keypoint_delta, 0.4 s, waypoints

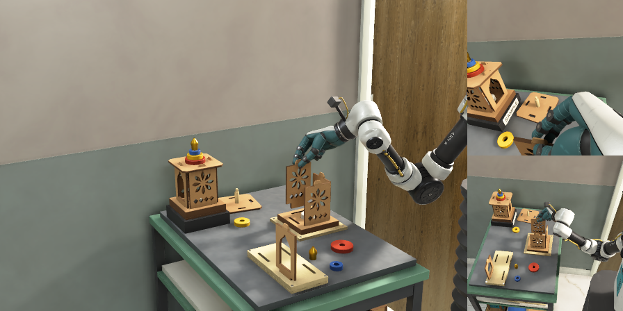R 172 553 1637, -61 73 -31, -43 3 90, 1, tips 15 38 124, 25 52 126, 5 54 125, -10 38 59, -21 39 54. Base. Camera 748, -1 31 95, 100 2 0

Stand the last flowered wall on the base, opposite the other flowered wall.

R505511506496500509500500501t502521492i497490496m500491496r500500500l501500500 B500500500
